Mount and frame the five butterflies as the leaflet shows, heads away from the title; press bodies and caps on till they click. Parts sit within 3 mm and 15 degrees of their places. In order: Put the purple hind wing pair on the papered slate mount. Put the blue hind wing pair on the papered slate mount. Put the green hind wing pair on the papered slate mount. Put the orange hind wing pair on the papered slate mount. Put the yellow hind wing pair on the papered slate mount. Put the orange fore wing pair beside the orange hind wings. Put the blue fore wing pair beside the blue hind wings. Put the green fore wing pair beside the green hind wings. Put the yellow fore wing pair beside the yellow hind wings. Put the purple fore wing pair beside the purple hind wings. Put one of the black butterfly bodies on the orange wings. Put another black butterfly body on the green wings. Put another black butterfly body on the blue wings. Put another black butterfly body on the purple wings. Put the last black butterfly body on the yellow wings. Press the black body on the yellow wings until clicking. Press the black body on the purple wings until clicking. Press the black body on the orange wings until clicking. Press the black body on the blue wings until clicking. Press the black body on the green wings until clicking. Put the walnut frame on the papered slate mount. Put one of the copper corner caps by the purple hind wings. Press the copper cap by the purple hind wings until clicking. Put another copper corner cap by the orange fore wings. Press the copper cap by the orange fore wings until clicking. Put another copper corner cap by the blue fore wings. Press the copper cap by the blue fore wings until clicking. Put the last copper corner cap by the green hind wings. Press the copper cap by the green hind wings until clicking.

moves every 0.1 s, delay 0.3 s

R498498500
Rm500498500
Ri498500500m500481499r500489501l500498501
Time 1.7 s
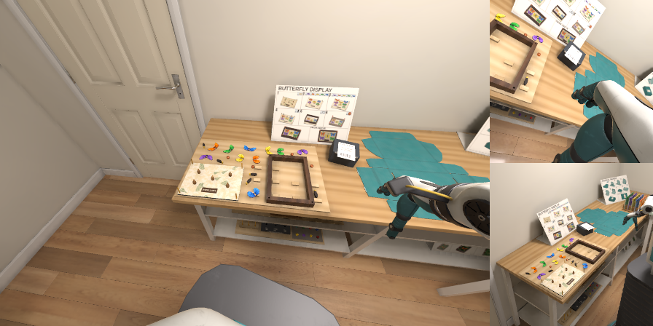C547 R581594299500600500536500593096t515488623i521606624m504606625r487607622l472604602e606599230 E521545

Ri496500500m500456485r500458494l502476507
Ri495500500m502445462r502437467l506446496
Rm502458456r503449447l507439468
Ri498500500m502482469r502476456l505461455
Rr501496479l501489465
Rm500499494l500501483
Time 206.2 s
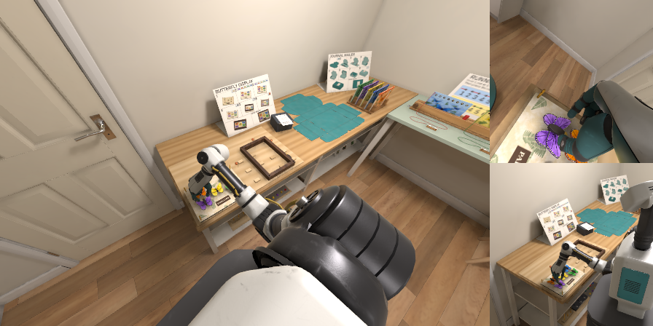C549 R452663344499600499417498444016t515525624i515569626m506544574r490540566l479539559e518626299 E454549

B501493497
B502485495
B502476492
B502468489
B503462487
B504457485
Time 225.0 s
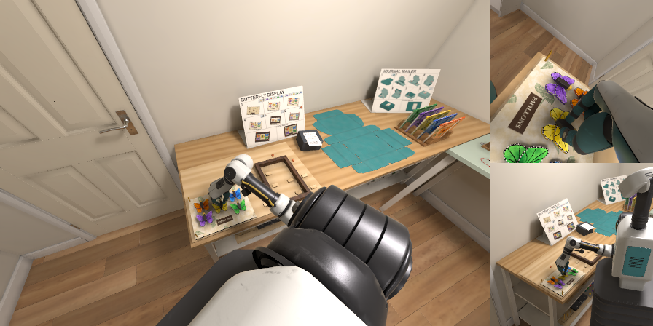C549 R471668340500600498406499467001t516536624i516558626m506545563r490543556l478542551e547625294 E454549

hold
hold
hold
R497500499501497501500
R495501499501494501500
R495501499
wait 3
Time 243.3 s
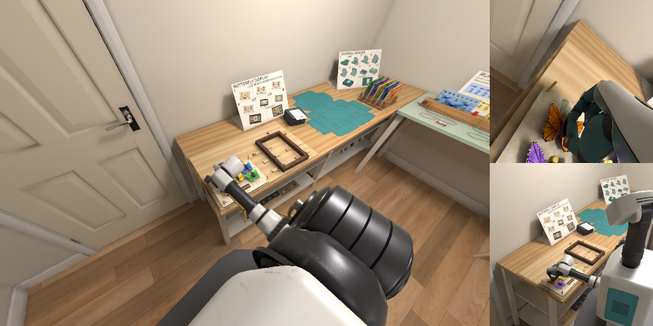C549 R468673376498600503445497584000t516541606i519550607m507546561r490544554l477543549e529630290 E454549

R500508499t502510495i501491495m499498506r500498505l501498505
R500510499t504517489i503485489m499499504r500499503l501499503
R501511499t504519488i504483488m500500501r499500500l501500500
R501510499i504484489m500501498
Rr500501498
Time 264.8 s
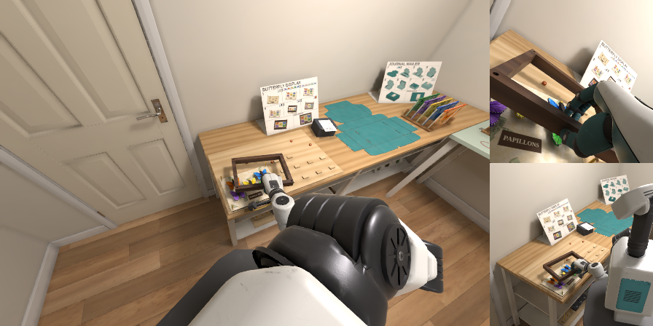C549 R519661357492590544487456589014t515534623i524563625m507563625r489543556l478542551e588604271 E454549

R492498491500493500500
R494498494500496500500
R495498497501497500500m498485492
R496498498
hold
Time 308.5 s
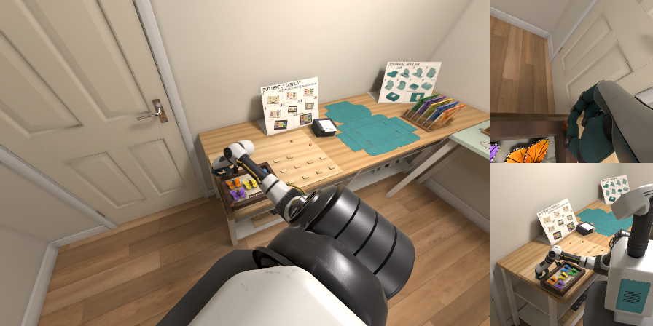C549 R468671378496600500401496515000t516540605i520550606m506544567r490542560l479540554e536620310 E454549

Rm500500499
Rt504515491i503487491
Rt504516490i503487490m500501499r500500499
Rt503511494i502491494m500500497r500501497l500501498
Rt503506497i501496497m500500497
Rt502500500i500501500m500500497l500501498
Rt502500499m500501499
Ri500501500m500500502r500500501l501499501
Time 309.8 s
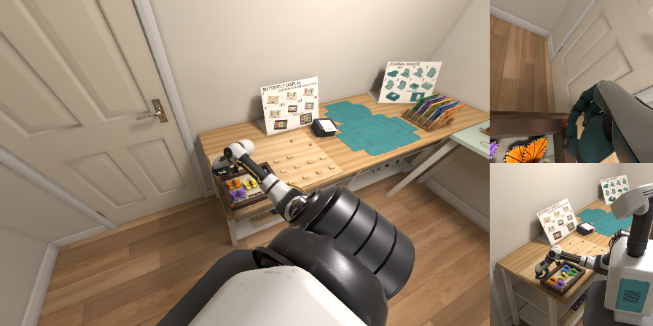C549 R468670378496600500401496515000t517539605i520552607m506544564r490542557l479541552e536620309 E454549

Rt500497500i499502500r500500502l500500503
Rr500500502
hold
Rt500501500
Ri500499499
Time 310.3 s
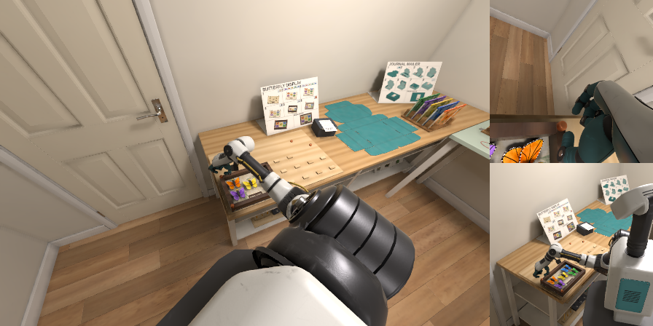C549 R468666378496600501401496515016t517525606i517569608m506544574r490540565l479539559e538620310 E454549

hold
R500498500i500499500
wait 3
B500499500
B499494500
B498488500
B496481500
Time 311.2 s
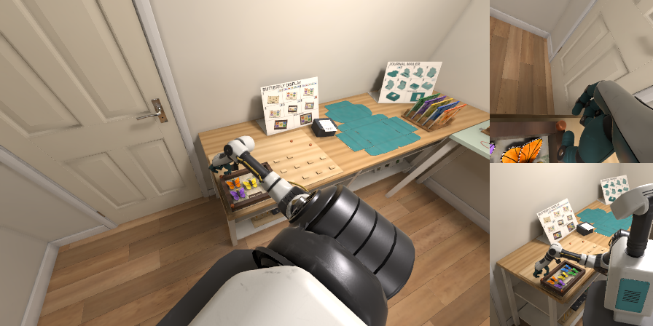C549 R468666378496600500401496515015t517526606i517568608m506544574r490540566l479539560e538619310 E454549

B495475500
B494469501
B493464501
B492461500
B492458500
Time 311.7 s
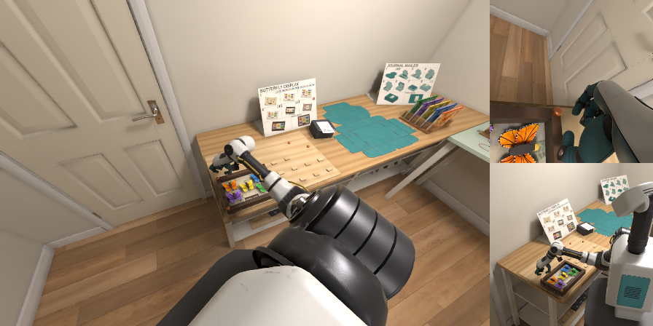C549 R469666379497600501401497515015t517526606i517568608m506544574r490540566l479539560e539619311 E454549

B492456500
B491455501
B491456501
B492457500
B492460500
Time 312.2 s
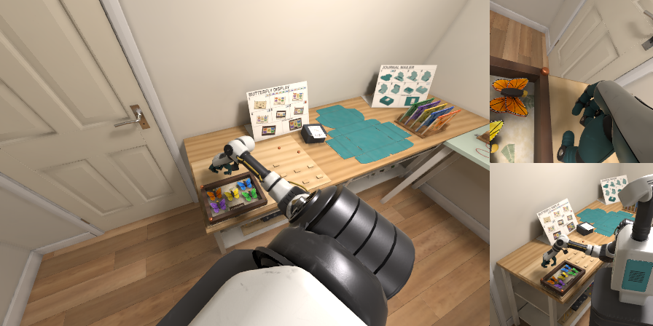C549 R469666379496600501401496515015t517526606i517568608m506544574r490540566l479539560e538619311 E454549

B493463500
B493467501
B495473500
B496479500
B497485500
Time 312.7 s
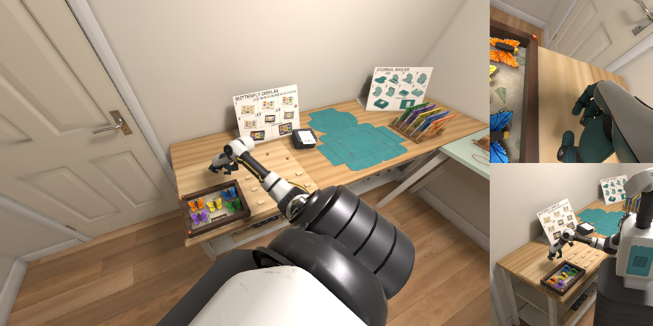C549 R468666378496600500401496515015t517526606i517568608m506544574r490540566l479539560e537620310 E454549

B498492500
hold
hold
hold
hold
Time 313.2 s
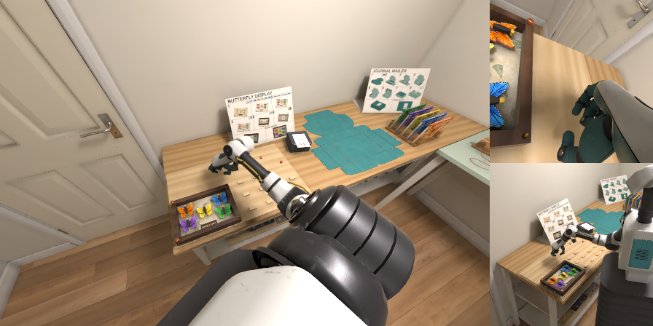C549 R468666378496600500401496515015t517526606i517568608m506544574r490540566l479539560e536620309 E454549

hold
hold
hold
hold
hold
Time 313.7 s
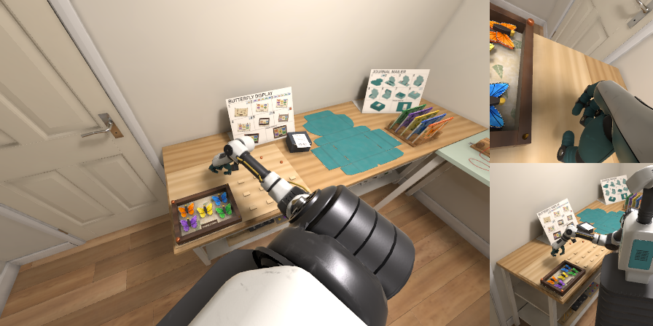C549 R469666378497600500401496515015t517526606i517568608m506544574r490540566l479539560e538619310 E454549

hold
R508497507500505499500
R518496516500510499500
R529494527500516498500
R537493534499521498500
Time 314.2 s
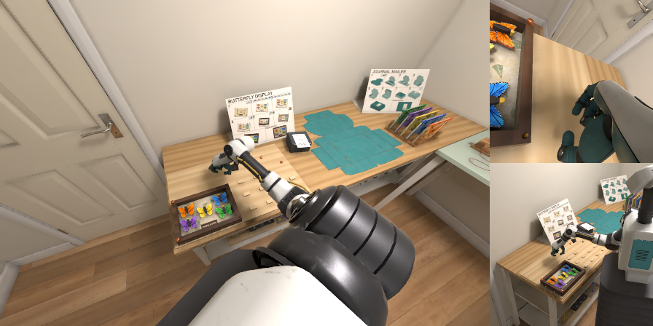C549 R468666378496600501401496515015t517526606i517568608m506544574r490540566l479539560e538619310 E454549

R541492537499524498500
R543492537500524499500
R543493535501523499500
R544493535501524499500
R544495533500525499500
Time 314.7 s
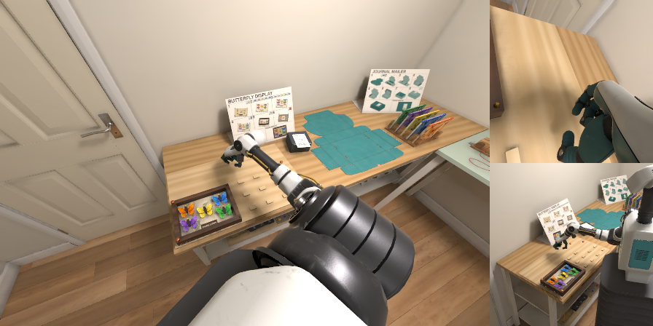C549 R484664393500600500410500543015t517526606i517568608m506544574r490540566l479539560e546614315 E454549

R545499532501525499500
R544507529501525500500
R542516525501524500500
R533522516501520500500
R521523508500515500500
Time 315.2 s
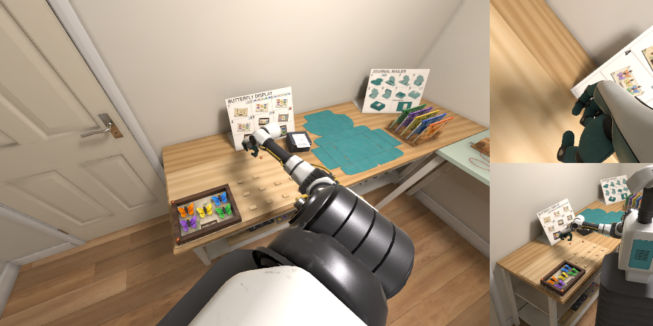C549 R507662411501600500437501577015t517526606i517568608m506544574r490540566l479539560e553607319 E454549

R509515501500508500500
R502505499
hold
hold
hold
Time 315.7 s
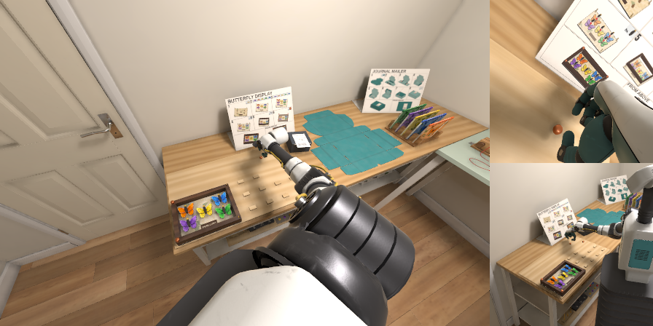C549 R521672419499600499463500593015t517526606i517568608m506544574r490540566l479539560e550608320 E454549

hold
R499505499
R499513499
R499517498
R500516498
R500513498
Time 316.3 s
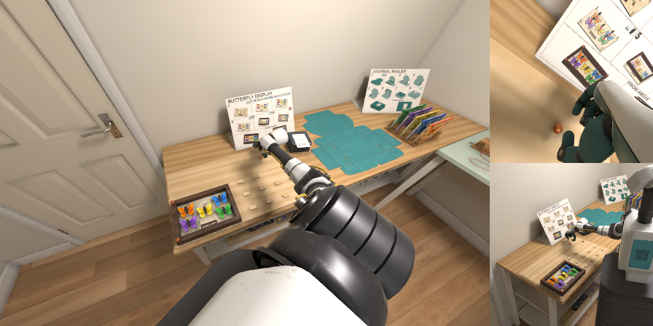C549 R521673419500600500463500593015t517526606i517568608m506544574r490540566l479539560e549608320 E454549

R500510498
R499506499
R500504498
hold
R500499498
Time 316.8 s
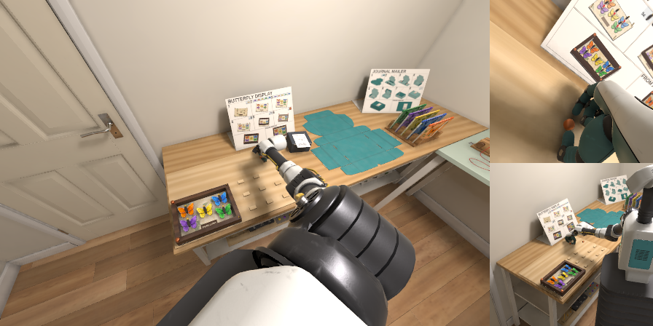C549 R521681419500600500463500593015t517526606i517568608m506544574r490540566l479539560e544610320 E454549

R500499498500500499500
hold
hold
hold
Rt500504500i500495500
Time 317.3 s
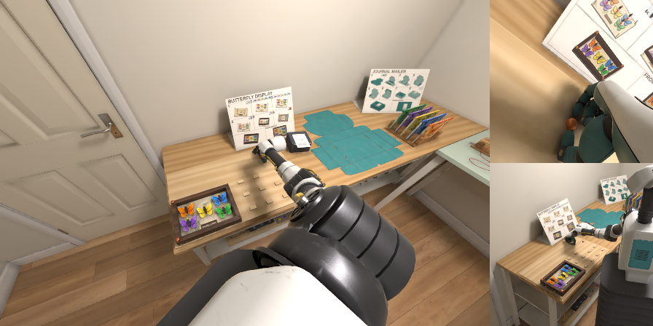C549 R522683419500600500463500593015t517526606i517568607m506544574r490540566l479539560e542610321 E454549

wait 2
Rt500503500i500495500
hold
Rt500498500i500496500
Rt500496500i500495500
hold
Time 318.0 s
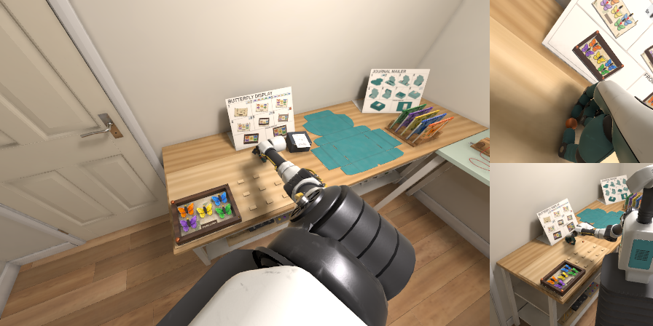C549 R522683419500600500463500593008t517530606i518563607m506544574r490540566l479539560e542610321 E454549

Ri500495500
Ri500495500
hold
Ri500498500
Rt500503499i500499499m500500499r500500499l500500499
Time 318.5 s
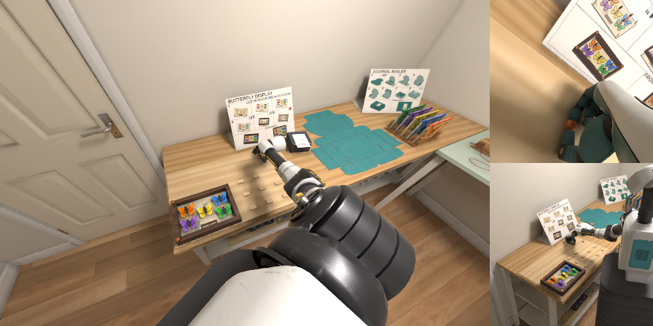C549 R522683419500600500463500593008t517528606i518558608m506544574r490540566l479539560e542610321 E454549

Rt501505499i501497498m500500497r500500497l500500497
Rl501500497
Ri501496498m500500497r500500497
Rm500500497r500500497l501501497
Rm500500497
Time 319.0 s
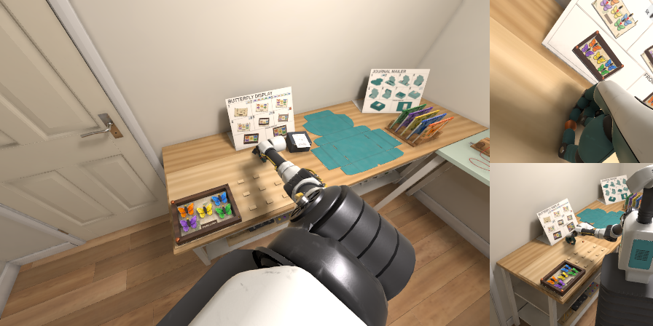C549 R522683419500600500463500593005t518530606i519557608m506544573r491540565l479539558e542610321 E454549

Rt499501499m500500497r500500497
Rm500500497r499500497l500500498
R499496499
R499493499m500500497r500501498l500501498
R499488499
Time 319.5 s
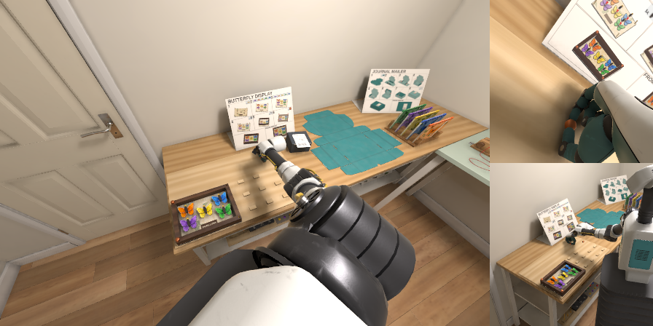C549 R522683419500600500463500593005t518531606i519557608m507544568r491540560l479540555e542610321 E454549

R499483498
R494477496501499500500r499501499l500501500
R486471494501497501500
R477466488500495501500
R471464480500493500500
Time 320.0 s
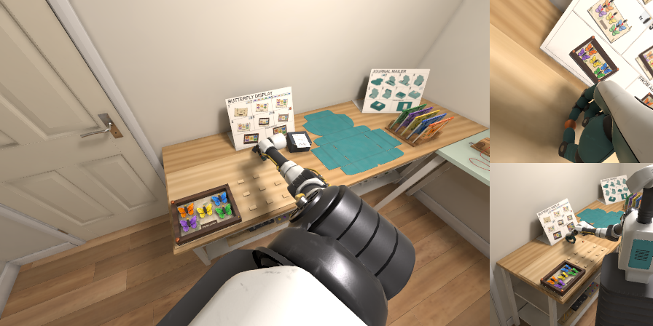C549 R521678419500600500463500593005t517530606i519557608m507544565r491541558l479541552e545610320 E454549

R467470472500491499500
R463479465499489499500
R462488461499488500500
R463494459499488500500
R464497457500488500500
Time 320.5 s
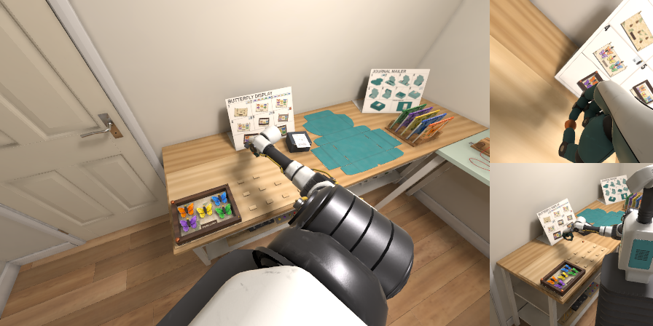C549 R508663410501600501453499588005t517530606i519557608m507544565r490542558l478541552e554609316 E454549

R465499457500488500500
R467502456500488500500
R468505456499488500500
R470510455499488500500
R472514457499489500500
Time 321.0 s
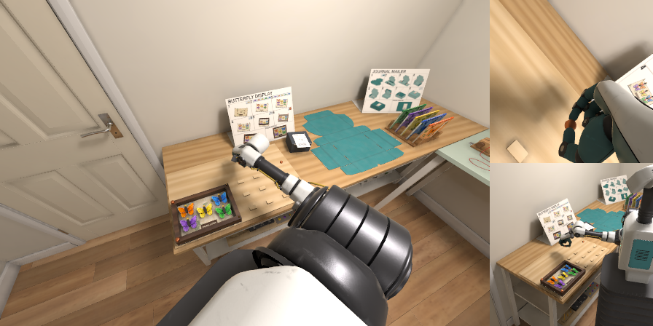C549 R489661389501600501435500576005t517530606i519557608m507544565r490542558l478541552e554616308 E454549

R478516464499491501500
R485514474499494501500
R492508486
R497502495500499500500
hold
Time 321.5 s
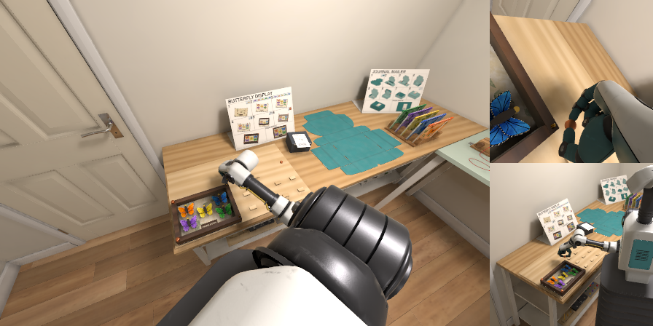C549 R476668369500600500422500563005t517530606i519557608m507544565r490542558l478541552e547626294 E454549

hold
R499501499
R499503499
R499503499
R499501500
R499502500
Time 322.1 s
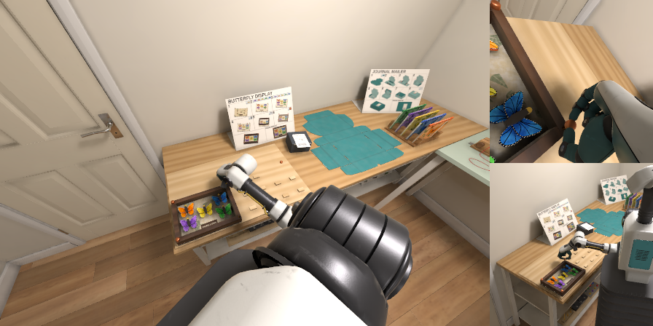C549 R475670366500600500421500562005t517530606i519557608m507544565r490542558l478541552e545627291 E454549

R500502499
R500502499
R500502499
hold
hold
